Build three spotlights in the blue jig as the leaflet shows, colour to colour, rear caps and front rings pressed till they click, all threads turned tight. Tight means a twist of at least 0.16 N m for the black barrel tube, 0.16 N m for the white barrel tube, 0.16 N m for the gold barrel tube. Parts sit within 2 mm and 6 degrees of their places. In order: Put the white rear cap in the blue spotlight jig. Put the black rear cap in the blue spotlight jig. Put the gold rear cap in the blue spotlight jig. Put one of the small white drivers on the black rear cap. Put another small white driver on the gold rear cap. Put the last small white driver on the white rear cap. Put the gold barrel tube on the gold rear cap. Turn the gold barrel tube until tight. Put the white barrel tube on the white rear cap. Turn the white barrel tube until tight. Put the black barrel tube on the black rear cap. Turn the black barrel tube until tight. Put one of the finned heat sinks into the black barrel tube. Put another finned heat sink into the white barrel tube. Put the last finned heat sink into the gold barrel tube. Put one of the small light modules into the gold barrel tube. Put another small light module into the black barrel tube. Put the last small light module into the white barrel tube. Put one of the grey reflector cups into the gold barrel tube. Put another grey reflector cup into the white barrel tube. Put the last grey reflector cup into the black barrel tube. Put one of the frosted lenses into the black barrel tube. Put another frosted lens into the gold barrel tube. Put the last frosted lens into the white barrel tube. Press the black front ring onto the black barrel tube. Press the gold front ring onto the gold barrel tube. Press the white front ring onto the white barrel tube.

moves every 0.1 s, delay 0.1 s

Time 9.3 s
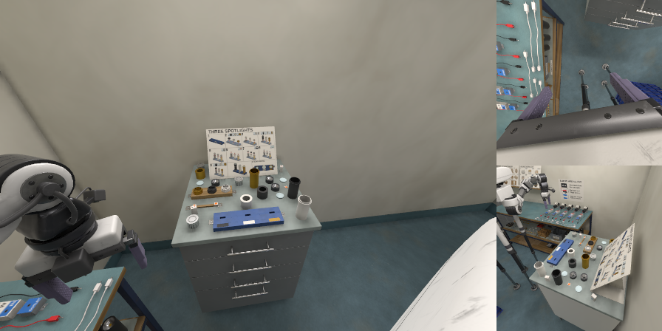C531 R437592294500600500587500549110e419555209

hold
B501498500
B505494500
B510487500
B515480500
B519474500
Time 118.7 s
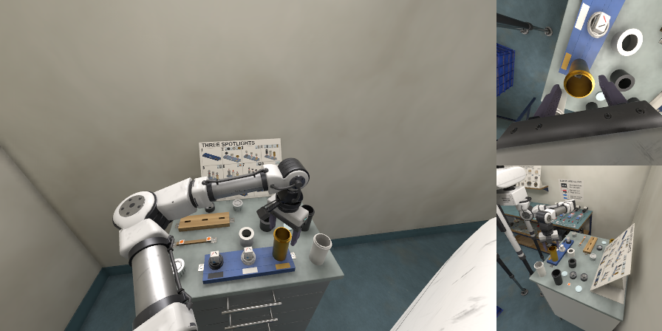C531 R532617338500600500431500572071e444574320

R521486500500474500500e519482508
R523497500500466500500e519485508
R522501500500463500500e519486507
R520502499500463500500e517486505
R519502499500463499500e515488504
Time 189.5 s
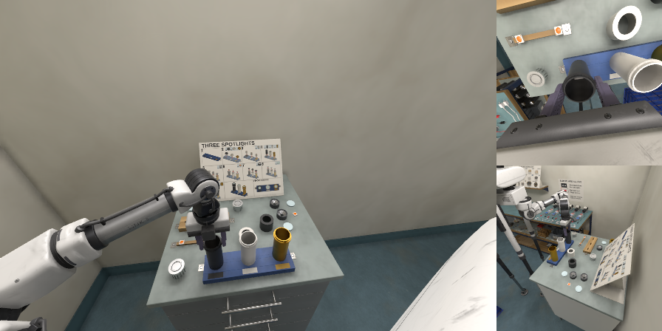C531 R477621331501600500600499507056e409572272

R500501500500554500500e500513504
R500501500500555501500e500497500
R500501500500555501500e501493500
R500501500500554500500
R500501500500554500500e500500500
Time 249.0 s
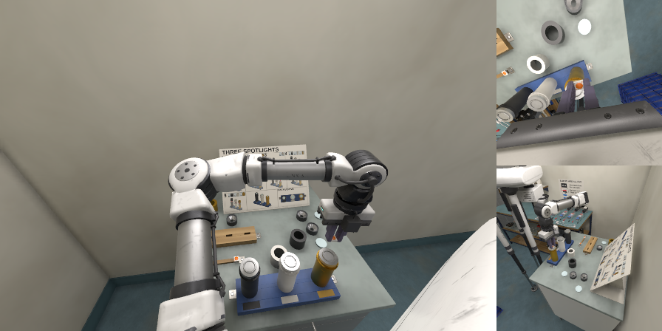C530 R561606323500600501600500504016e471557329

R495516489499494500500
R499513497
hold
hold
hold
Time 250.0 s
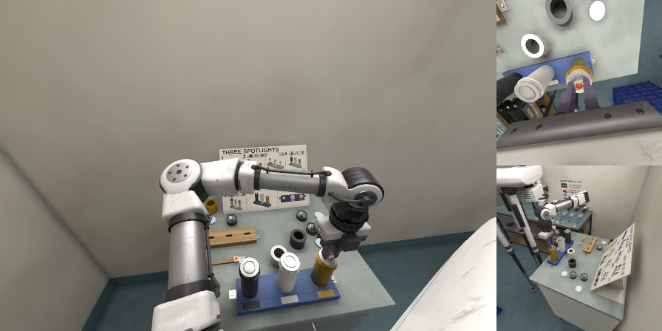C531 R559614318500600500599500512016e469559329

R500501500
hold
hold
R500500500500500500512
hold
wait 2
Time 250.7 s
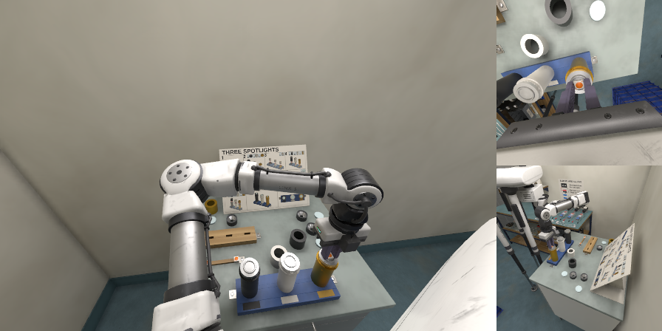C531 R559614318500600500599500512028e469559329

hold
hold
R498488500500501500503
R494477501500503500500
R480479505500509500500
R465488510500518501500
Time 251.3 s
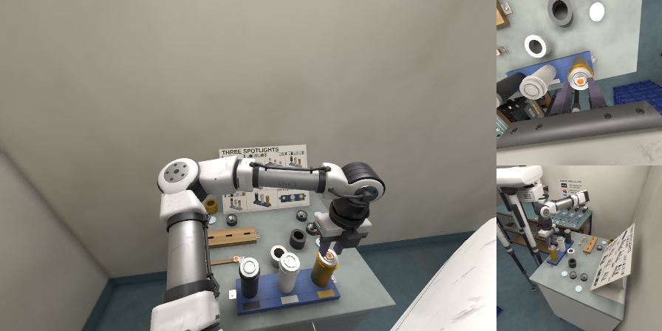C531 R558609319500600500599500510031e468557328

R455498513500527501500
R452504514500533500500e454516481
R453506513500536500500e455510476
R455506512500537501500e459506474
R456507512500538501500e462505472
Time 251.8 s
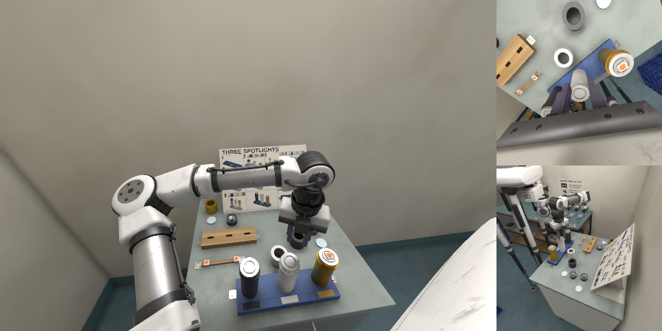C531 R533607326501600500589500454031e442565317

R457509512500538501500e464500469
R456511512500537501500e466509470
R454514512500536501500e467512468
R455521513500532500500e470513467
R458528512500527500500e474519470
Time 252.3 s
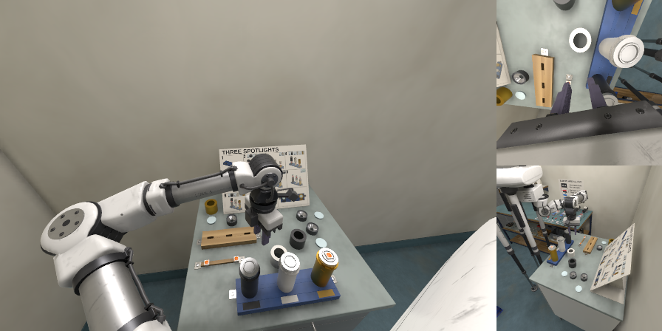C531 R509614332500600500539500408031e423570299

R466536509500520501500
R475542507500513501500
R486542504501507501500
R494537501
R499530500e498512498
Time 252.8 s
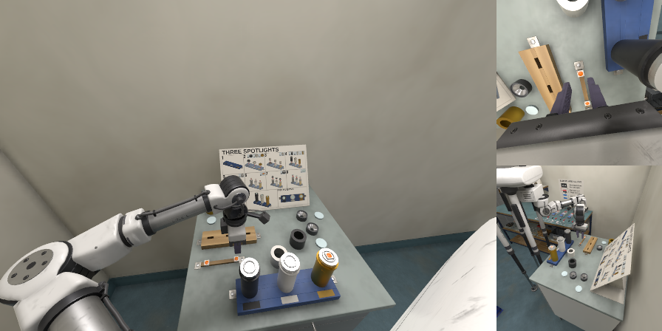C531 R495634336500600500512500401031e417585291

R500523500
R500512500
hold
hold
R499506499500501500500
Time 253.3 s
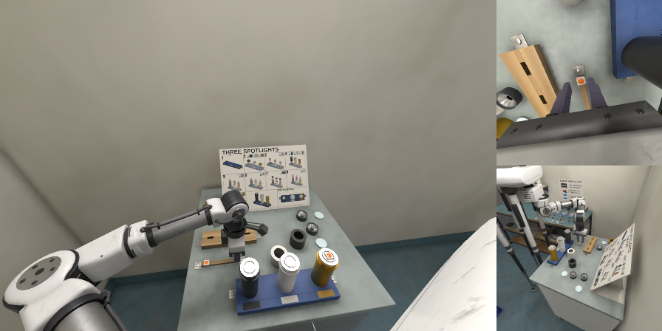C531 R495642336500600500512500401031e416587291

R499512498
R499511498
R500506499
R500505500
R500506500
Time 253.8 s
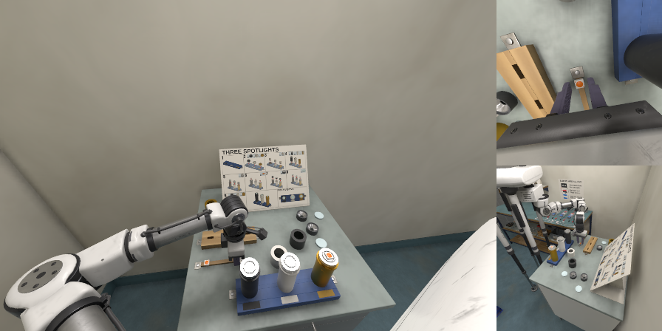C531 R495646336500600500512500401031e416589290

hold
hold
hold
R500500500500500500469
hold
hold
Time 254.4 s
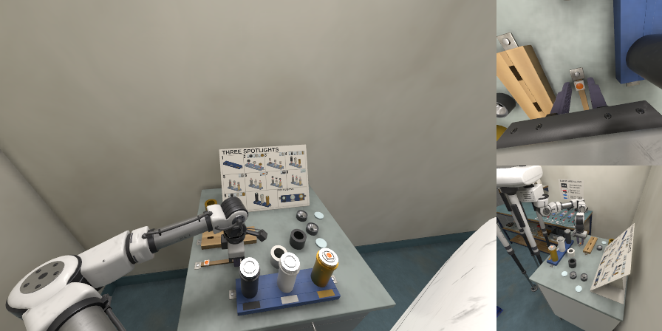C531 R495648336500600500512500401031e416590290

hold
hold
hold
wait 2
R500488500
R500475499
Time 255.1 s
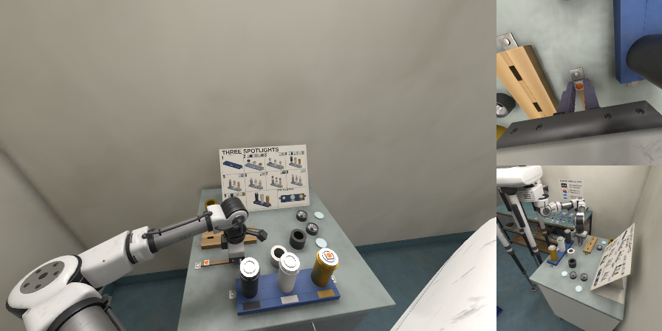C531 R495648336500600500512500401016e416590290

R500465499
R501458499
R502453497e501473501
R504452493e502469500
R507453485e502470498
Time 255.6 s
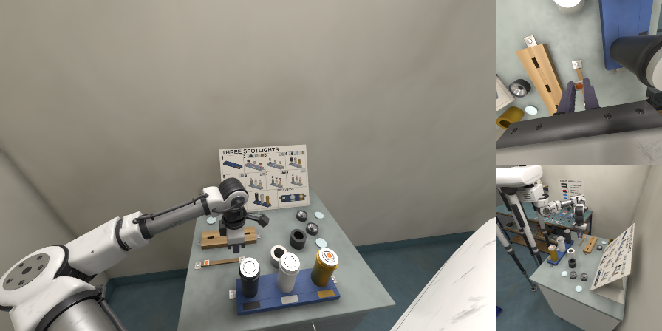C531 R495628335500600501512501401016e416580290

R511457478e503460493
R517467472e504460493
R521477467499500499500e505474497
R517488466
R511498469
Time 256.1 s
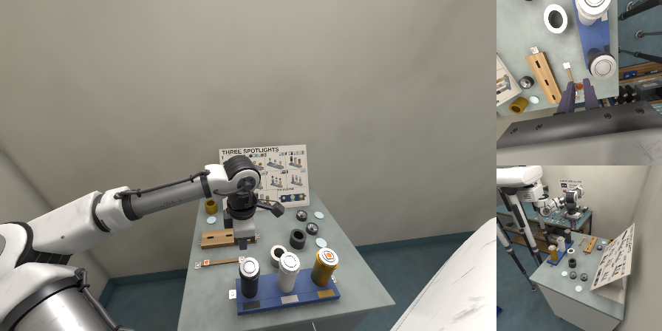C530 R501608322500600501512501401016e419562288

R505507478
R502512487
R500510494
R500504498
hold
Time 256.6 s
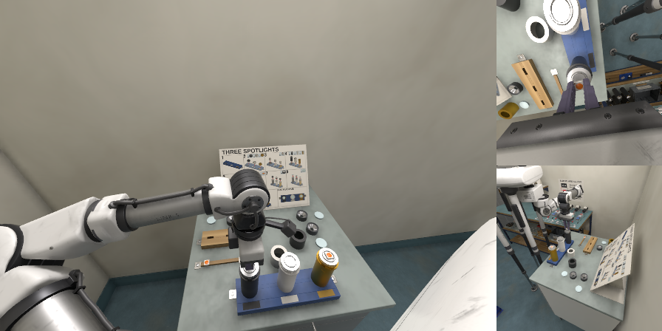C531 R504610312500600500512500401016e418562287

hold
R501504501
R502508501500499500500
R501508500
R500505500
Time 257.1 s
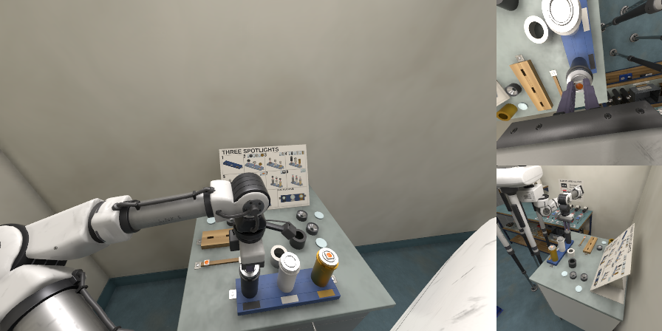C531 R505613312500600500513500401016e418563288

R500502500
hold
hold
R500500500500500500512
hold
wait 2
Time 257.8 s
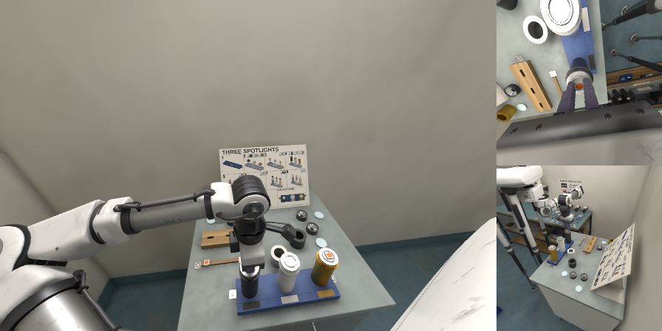C531 R505614312500600500513500401020e418563288

hold
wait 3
R500489500500500500503e501492498
R498478503e503488497
R492479514e500494496
R484488524
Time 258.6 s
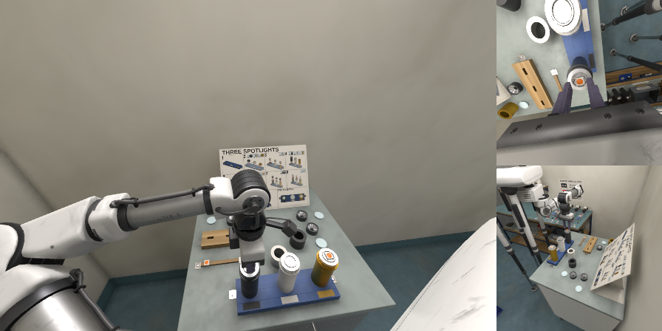C531 R505609312500600500513500401028e418561287

R471501522
R461513515
R457519514501501501500e483520470
R458522516e487505467
R462527518e490504472
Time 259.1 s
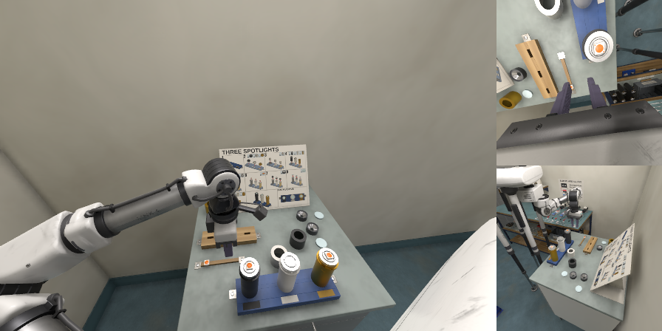C531 R486612324500600500512500401031e411568274

R466532519500500500500e492514482
R471537517e494521489
R477540514e495522492
R485538509
R492535505
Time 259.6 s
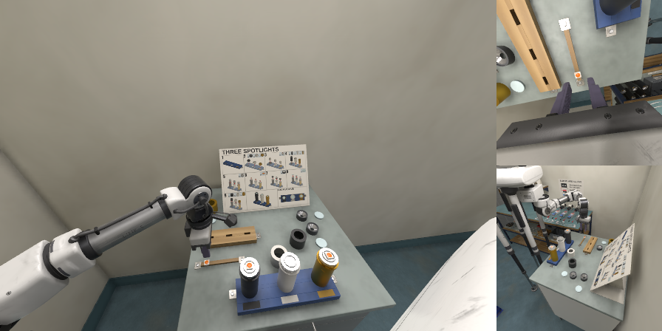C531 R472629332501600499511499401031e408576268

R497529502
R499521501
R500511500
hold
R500500500
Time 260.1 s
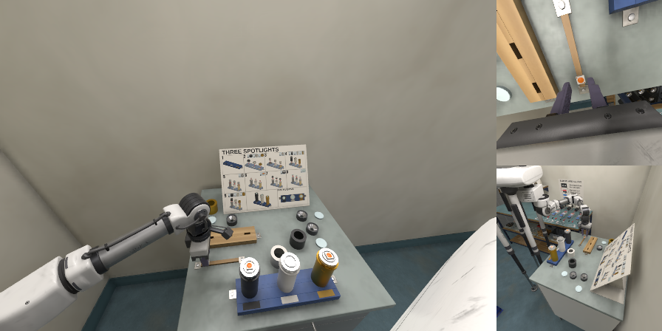C531 R469642333501600500511500401031e407584267

hold
R500501500
R500508499
R500514497e501503500
R500513498
R499509499
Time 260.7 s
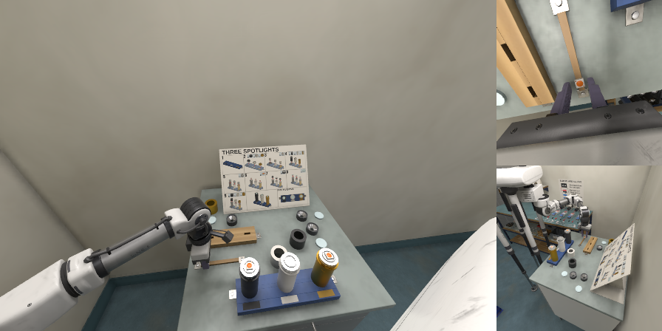C531 R469647332500600500511500401031e407585267

hold
R500501500
R500500500500500501500
hold
hold
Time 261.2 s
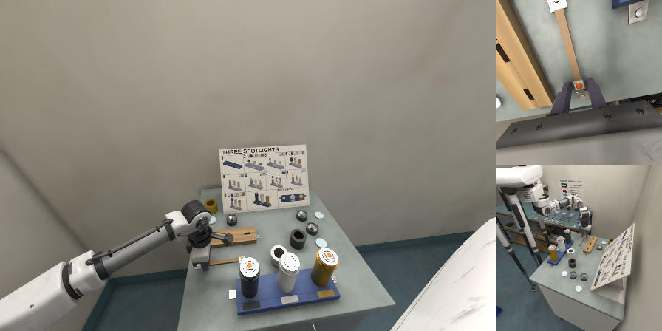C531 R469648332500600500511500401031e407586267

R500500500500500500469
hold
hold
hold
hold
hold
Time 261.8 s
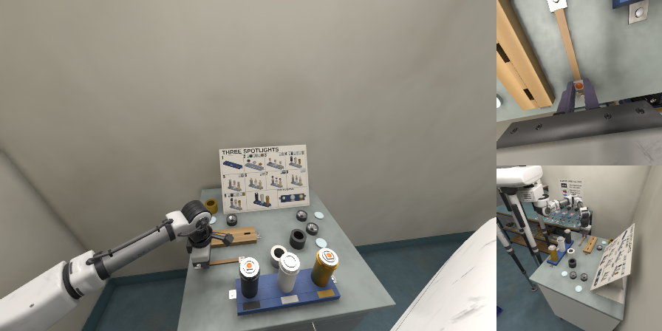C531 R469648332500600500511500401016e407586267

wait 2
R500488500
R501475500
R501464500
R501458500e500478499
R505454499e502474502
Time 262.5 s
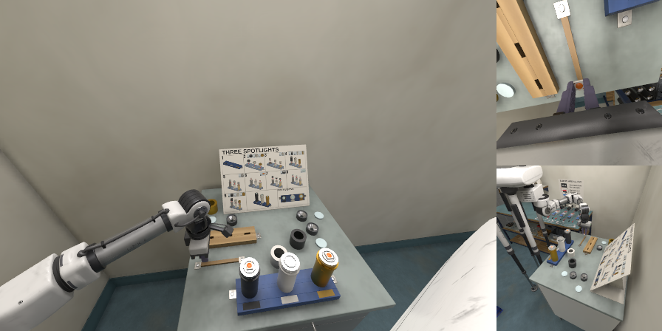C531 R469636332500600500511500401016e407582267

R511452497500500499500e505475506
R522457494e507477512
R533464492e509477519
R541473490e512478525
R546481488e515479529
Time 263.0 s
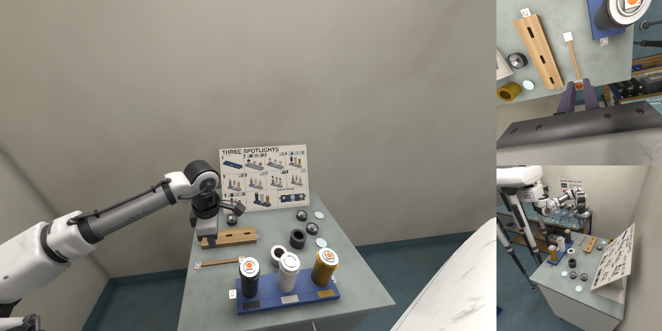C531 R483612329500600501512501401016e412566274

R549488487e518479531
R550493487
R550495487
R550497487
R549497486
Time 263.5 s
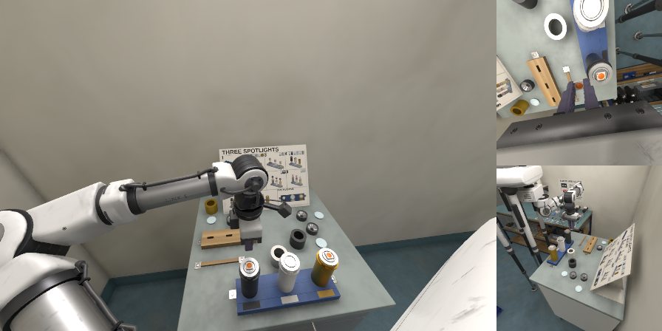C531 R507608322500600500512500401016e421557289

R548498487500499499500e533496540
R543499488e532501537
R536502491
R525507494
R515510496e513507515
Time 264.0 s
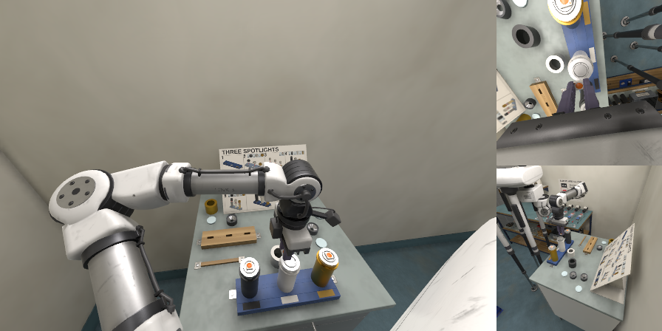C531 R529608316500600500513500401016e438552308

R507508498e506510510
Re502505504
hold
hold
R499504500
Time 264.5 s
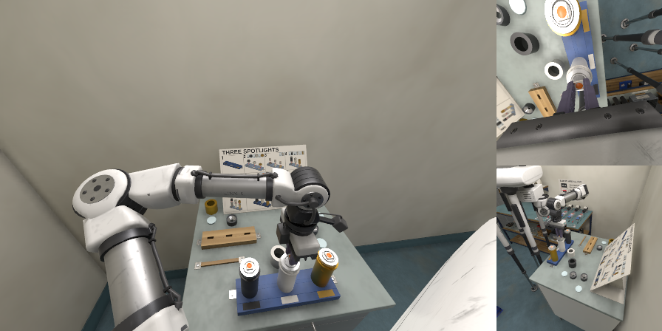C531 R532611315500600500512500401016e441555313

R499507500
R499507500
R500505500
R500503500
hold
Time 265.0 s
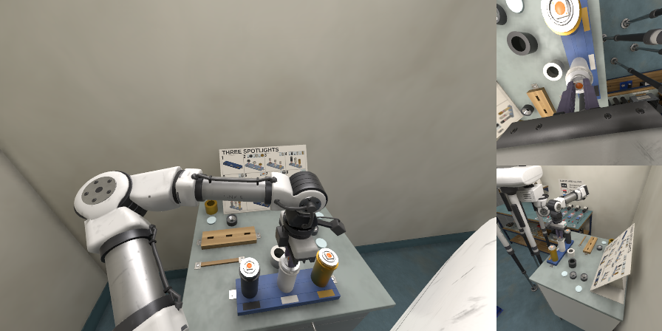C531 R532614315500600500512500401016e441556313

hold
hold
R500500500500500500512
hold
hold
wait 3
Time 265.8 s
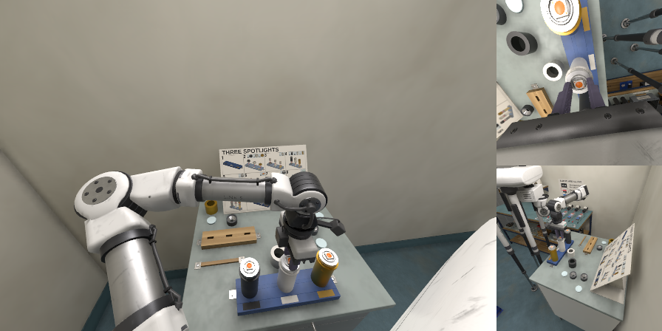C531 R532614315500600500512500401028e441556313

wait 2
R500488501500500500533
R502478504
R507480515500502500500
R514488528500505500500
R518501538500507500500e521503516
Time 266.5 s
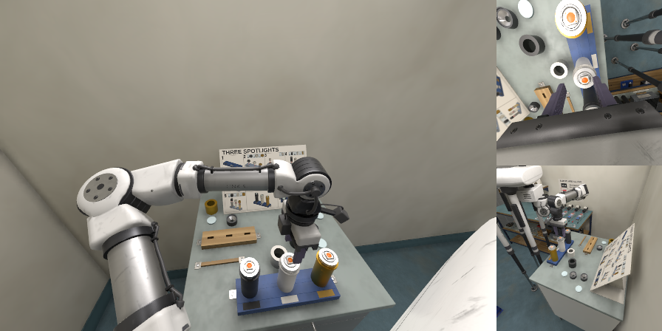C530 R534606320500600500510500401058e443555314

R520512542500508500500e523507518
R520518542500509500500e524512519
R521520542500510500500
R521521543501511500500
R520521543501511500500
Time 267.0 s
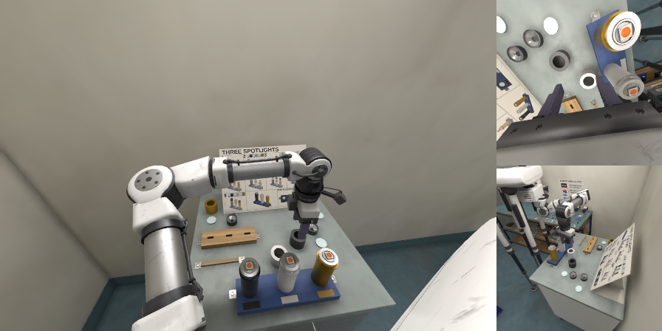C531 R546615345500600499491499400061e458562325

R520520542501511500500e526515515
R520520542501511500500e527513513
R520521543501511499500e530514513
R520521543501511499500e531514512
R520520541501509500500
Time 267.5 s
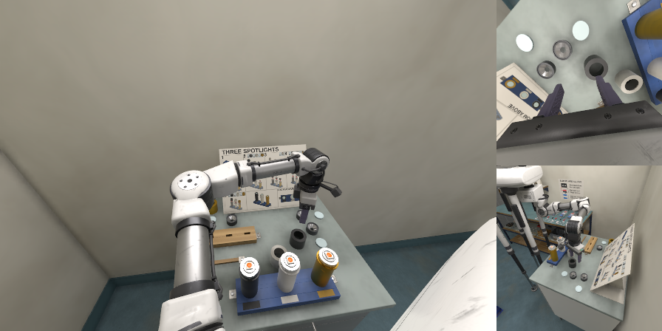C531 R556624365500600499473499404061e470568332

R519521539501508500500
R516522533501506500500
R513522526501504500500
R508521517
R504519509501501499500
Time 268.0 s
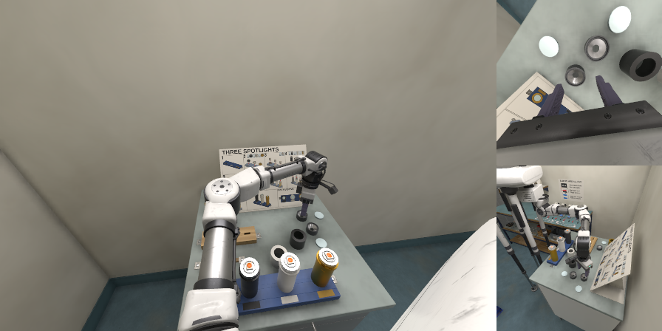C531 R565637383499600499462499408061e488578336

R502511504e501502500
Re500498500
R500500500
hold
hold
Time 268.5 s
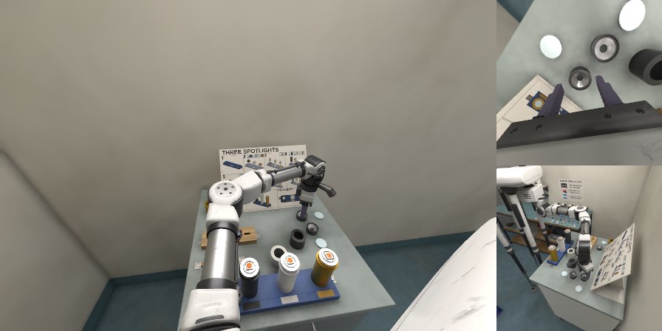C531 R566640384500600500461500408061e489579337

hold
R500506500
R499513500
R499516500
R499515500
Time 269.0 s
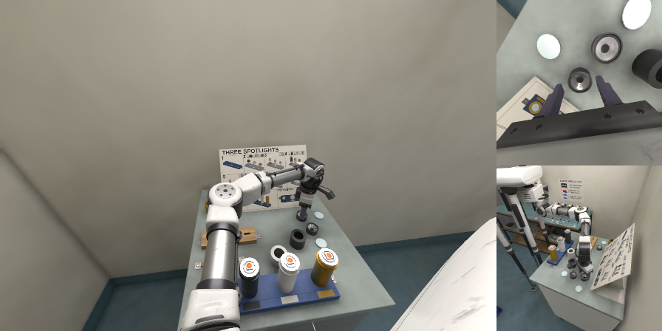C531 R565644384500600500461500408061e489581337

R499512500
R499508500
R500504500
hold
hold
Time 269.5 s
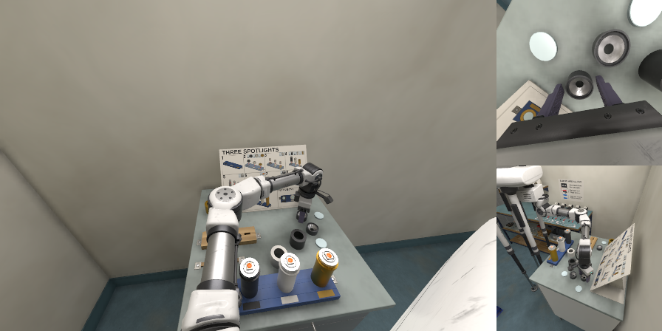C531 R565649384500600500461500408061e488584337

hold
R500500500500500500460
R500500500500500500460
R500500500500500500460
hold
R500500500500500500460
R500500500500500500460
R500500500500500500490
R500500500500500500490
R500500500500500500490
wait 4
R500488499
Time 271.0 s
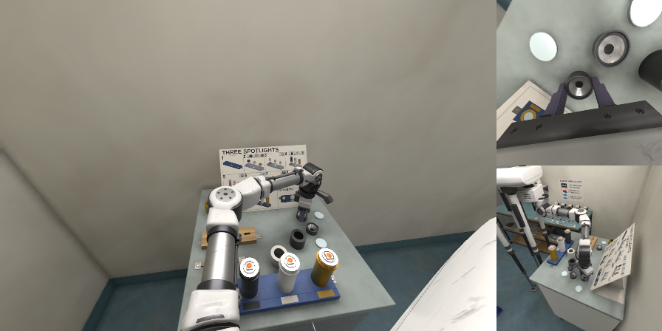C531 R565649384500600500461500408047e488584337

R500474496e497485499
R499464488e493477498
R498461479e489476497
R497462470
R497465461
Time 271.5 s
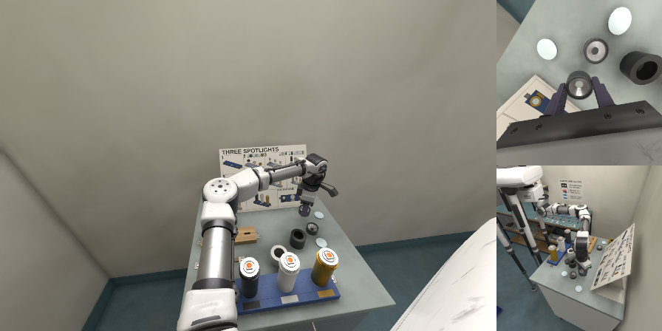C531 R565634379500600500461500408047e485575336

R496469456
R496473453e482481493
R496475452e485481493
R496475452e487483493
R496475452e489484493
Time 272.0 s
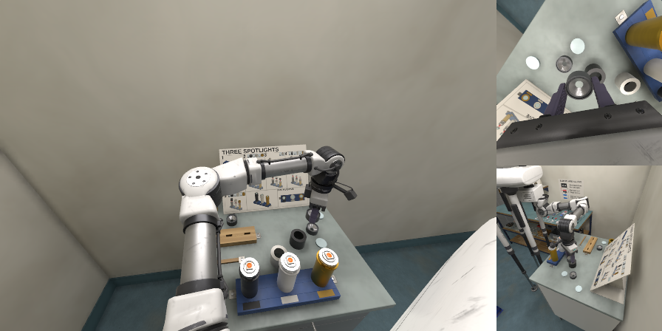C531 R562618356500600501461501408047e475565332

R496475451e491484493
R497476451e493484493
R497479452e495485493
R497488456e496490495
R497499463e498494497
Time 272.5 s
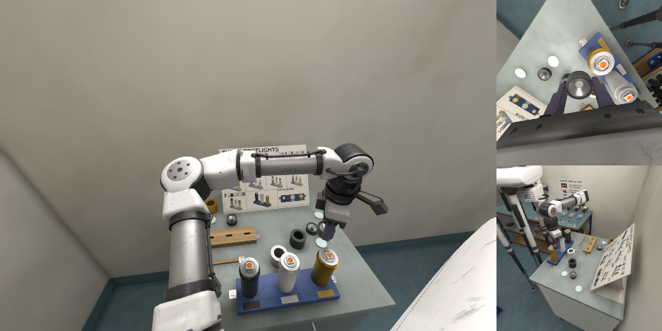C531 R560605330500600501461501408047e470556328

R498510477
R499516490
R500512497
hold
hold
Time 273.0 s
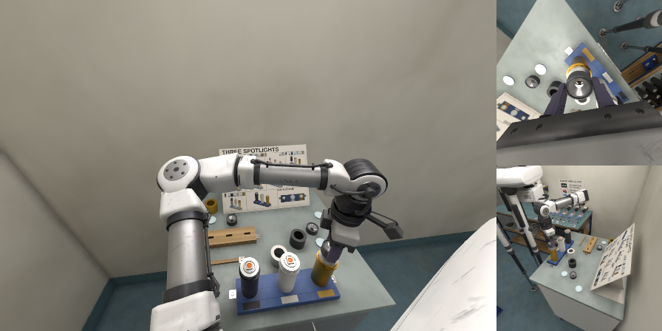C531 R559609319500600500461500408047e469556328

hold
R500502500
R500505501
R500506501
R500506500
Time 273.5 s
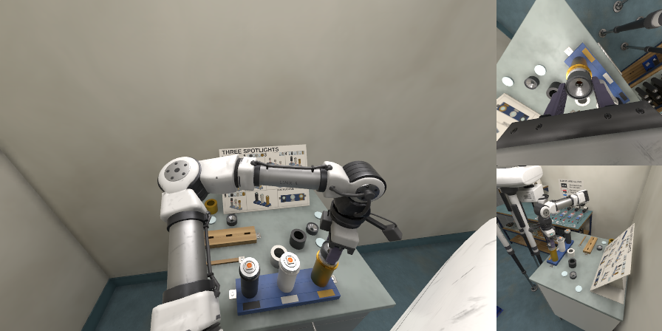C531 R559610319500600500461500408047e469557328

R500506500
R500505500
R500503500
hold
hold
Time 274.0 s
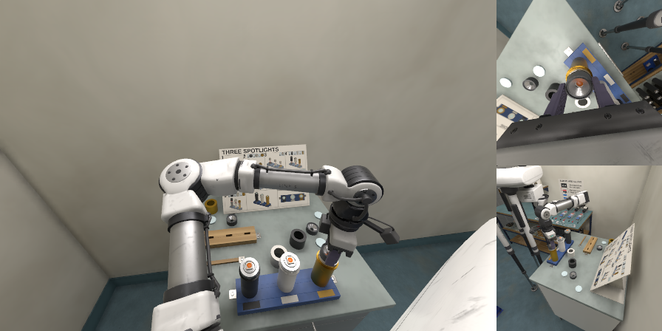C531 R559613319500600500461500408047e469558329

R500501500
R500502500
hold
hold
R500500500
hold
hold
hold
R500500500500500500515
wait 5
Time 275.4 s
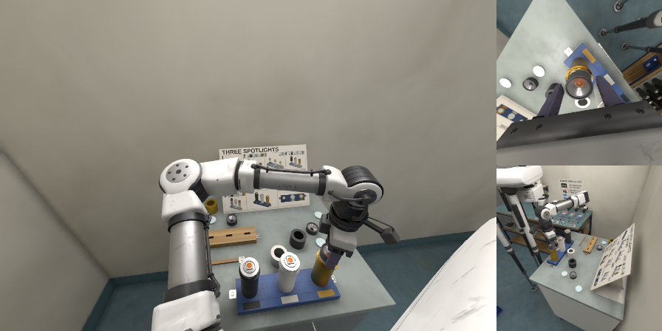C531 R559613319500600500461500408062e469558329

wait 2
R500490500
R500478501
R502471508
R504472518500501500500
R508486532500502500500e508496501
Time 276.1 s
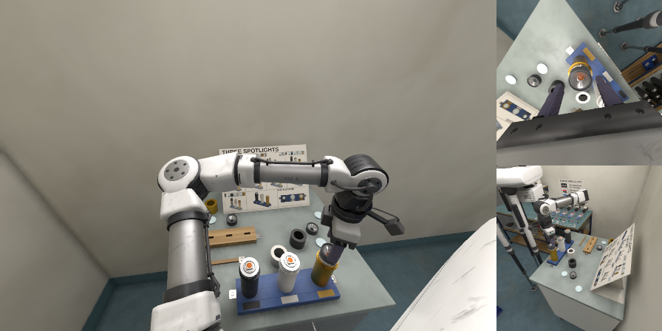C530 R559605320500600500461500408062e470556328

R511502543500504500500e511504505
R511512547500504500500e513510507
R511517547501504500500
R510521546501504500500
R510524544501505500500
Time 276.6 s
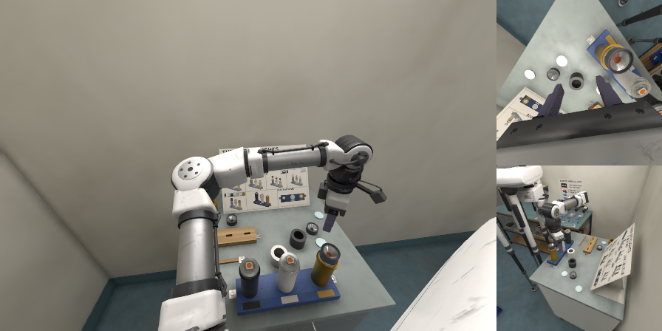C531 R565605342500600500456500410062e476558331

R510529541501504500500
R509533537501503500500e516518507
R507539530e513518506
R505542523501501500500e509520505
R503541514e506519504
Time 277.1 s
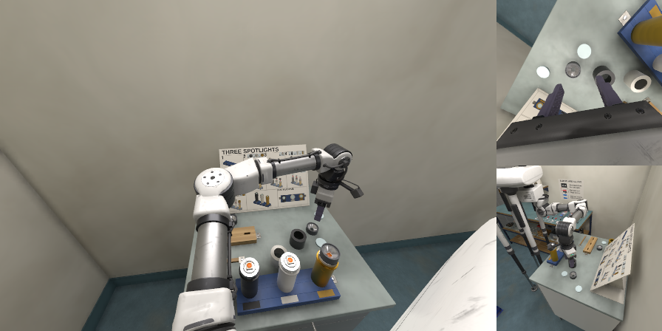C531 R570621363500600500450499413062e484569335

R502536507
R501529502
R500522501
R500512500
hold
